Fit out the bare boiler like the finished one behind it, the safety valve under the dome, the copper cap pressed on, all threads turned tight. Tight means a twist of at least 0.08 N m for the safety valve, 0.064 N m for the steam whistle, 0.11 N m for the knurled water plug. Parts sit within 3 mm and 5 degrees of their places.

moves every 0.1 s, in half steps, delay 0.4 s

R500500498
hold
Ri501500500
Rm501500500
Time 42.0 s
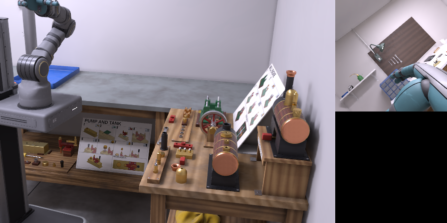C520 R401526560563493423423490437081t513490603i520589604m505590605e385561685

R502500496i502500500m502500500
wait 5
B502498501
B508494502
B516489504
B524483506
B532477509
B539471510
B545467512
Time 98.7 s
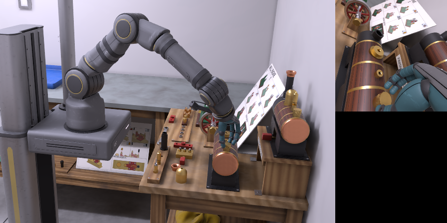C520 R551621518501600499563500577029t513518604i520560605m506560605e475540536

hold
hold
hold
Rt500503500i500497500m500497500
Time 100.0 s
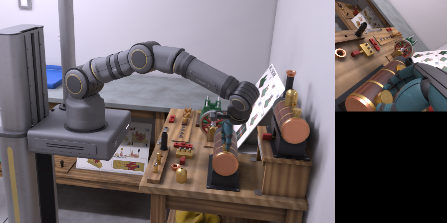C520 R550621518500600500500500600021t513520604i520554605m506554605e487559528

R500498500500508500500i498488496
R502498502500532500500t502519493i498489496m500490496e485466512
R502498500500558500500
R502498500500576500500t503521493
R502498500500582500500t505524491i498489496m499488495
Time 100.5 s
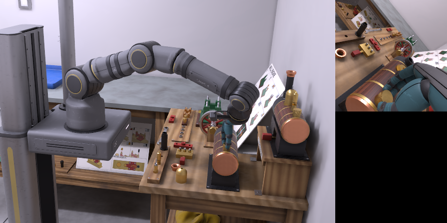C520 R550622517500600500500500600016t513524604i520552605m505553605e487559528

R502498500498584500500t508527490i498488496m498486494
R504498498498582500500t510529488i498488495m498485493
R504498498498582500500
R504498498500582498500t512528489
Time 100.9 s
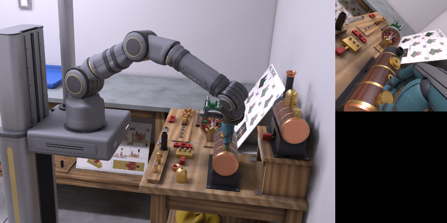C520 R550622518499600500533500594016t508523604i520551604m506553605e483551530

R504498496500584498500t514528489
R502498498500584500500
R502498496500584500500t517527488i497488495
R500498500500574500500
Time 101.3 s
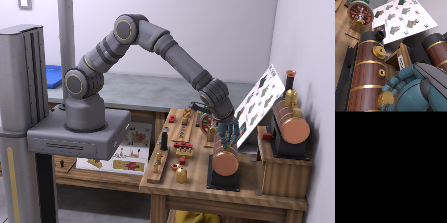C520 R550622518500600500574500567014t505525603i521550604m504552605e476540535

R498498502500548500500t519526488i496485494
Rt518524489i496484493m501491495
hold
Rt518523489i496482492m500494497
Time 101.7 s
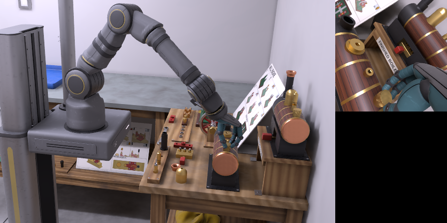C520 R551622517500600500598500522010t504528602i521551605m504549603e470534541

hold
Rt512515494i496488495m499496498
Rt503504499i499497499m501500500
Rt500499500i500501500m501502500
Rt500498500i500501500m501502500
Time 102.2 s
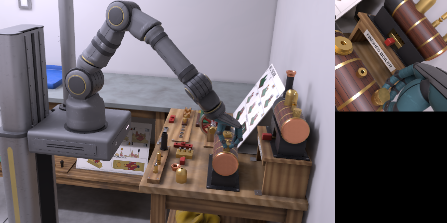C520 R551622516500600500600500507007t507529602i522552605m505546602e468532544

Rt501498500i500501500m500502500
Rt501497500i500501500m500503500
Rt503493501i500505500m501508501
Rt506492502i499506500m501511502
Rt508492502i498503500m501511502
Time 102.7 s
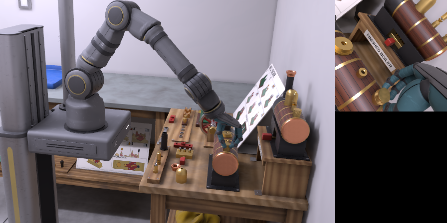C520 R551621516500600500600500506012t505527602i522555605m505548603e468532544

Rt506496501m500506501
Rt502499501m500501501
R500500500500500500500t500501500
hold
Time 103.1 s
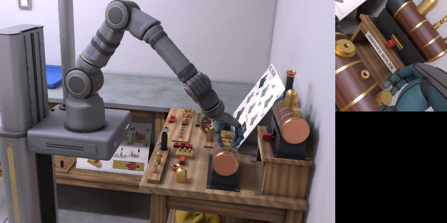C520 R551621517500600500600500507026t509520603i522560605m506557604e468532545

hold
R500500500500502500500
R500500500500496500500
R500500500500454500500e516514482
R502498500500404500500
R502498498500368500500
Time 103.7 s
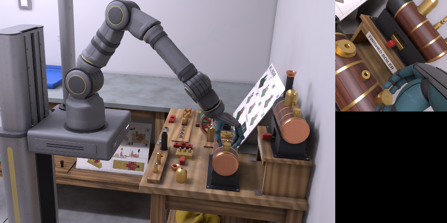C520 R551621518500600500600500507029t513519604i521560605m506560605e468532545

R500500498500356500500
R498500500500354500500
R496500500502362500500
R496500498502406500500
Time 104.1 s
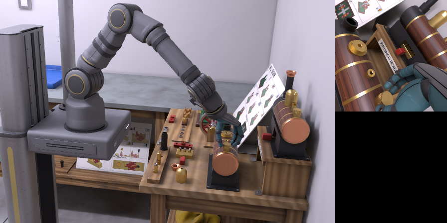C520 R551621518500600500592500540029t513519604i521560605m506560605e470534542

R498500498502454502500
hold
R500498502500498500500
hold
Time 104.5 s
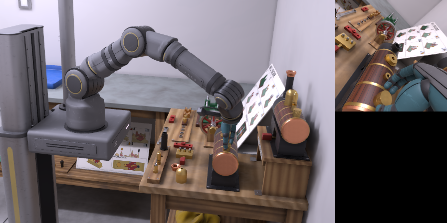C520 R551621518500600500528500596029t513519604i521560605m506560605e481548531

hold
Rt500502500i499497500m499497500
Rt500504500i499495500m499494500
Ri500495500
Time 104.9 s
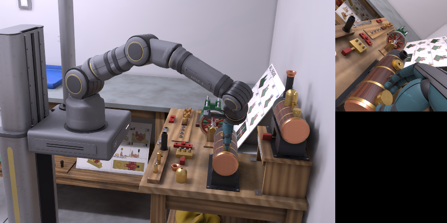C520 R550622518500600500517500599029t513519604i521560605m506560605e484554529

Rt500504500i500495500m500494500
Rt500498500i500495500m500494500
Ri500495500m500494500
Rt500506499i500498499m500497498
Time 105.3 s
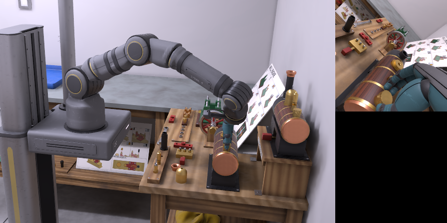C520 R550621518500600500517500599023t513521604i520556605m505556606e484554529

Rt501518496i499493497m500493496
Rt502527491i498489496m500489494
Rt503527489i498487495m499487493
R500498500500506500500t503527489i497486495m499485493
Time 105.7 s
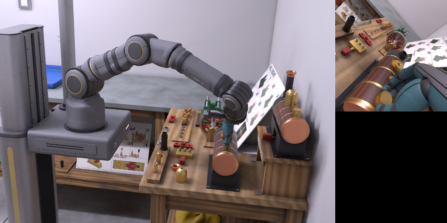C520 R551621518500600500517500599020t513519604i520552606m505552606e484554529

R500498500500528500500
R500498500500556500500
R500498500500576500500
R502498498500582500500e462438532
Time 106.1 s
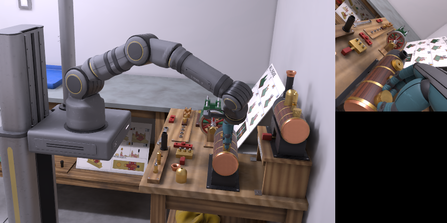C520 R551622518500600500517500599016t513523604i521552605m505552605e484554529

R502498498500582500500
R504498496500584500500t512527489m498484492
R504498496500584500500
R502498496498584500500t515527490
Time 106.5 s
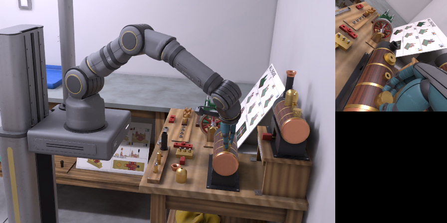C520 R550621518500600500548500588016t507523604i520550605m506552606e480547531

R500498496498584500500t517527489
R498498498500580500500
R496498500500556500500t519526490i498486494m500488494
Rt518524490i497484493
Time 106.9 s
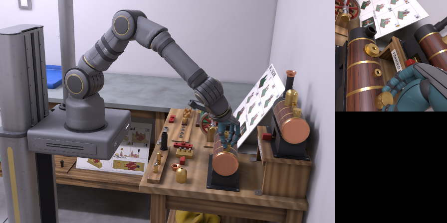C520 R551622518500600501585500553013t503525603i520549605m504551605e474538537

hold
Rt519522490i495481492m501492496
Rm501495498
Rt513516494i498485495m500496499
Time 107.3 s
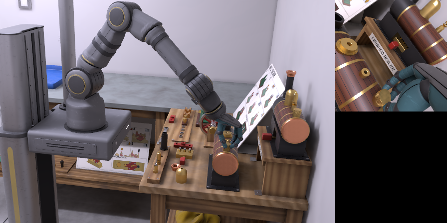C520 R551622516500600500599499513008t505529602i522552605m504547604e469532543

Rt504506499i500495499m500499500
Rt499499500i501500500m500501500
Rt499499500i501501500m499502500
Rt500498500i501501500m499503500
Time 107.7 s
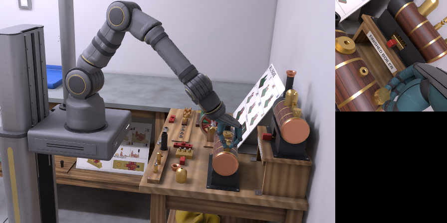C520 R551622516501600500599499512007t507530602i518553606m505545603e468532544

Rt501497500i500501500m500503500
Rt502494500i500504499m500508500
R501500508t506487501i500510499m500516501
Rt507487501i500508499m502517500
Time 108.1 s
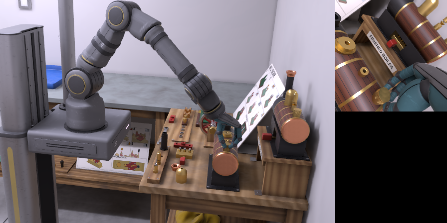C520 R551621516500600500599500511011t505528603i519556606m503546603e468532544

Rt505493502i500503500m502511501
Rt502498501m502502501
hold
Rt501501500
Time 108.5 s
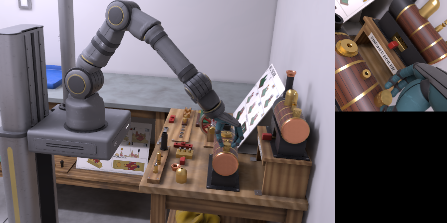C520 R550621517500600500599500512030t509519603i520563605m503559604e468532544

Rm500499500
hold
hold
R498482500
R492464501500498500500
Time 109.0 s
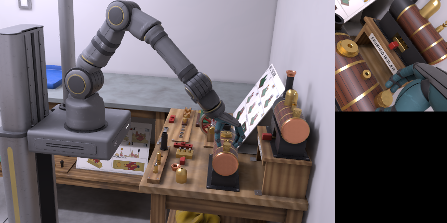C520 R551621518500600500599500513037t512515604i519564606m505564605e468532544

R465452506500490500500
R432456511500478500500
R396470517500466500500
R373488521500458500500
R363512524500454502500
R361536523500454502500
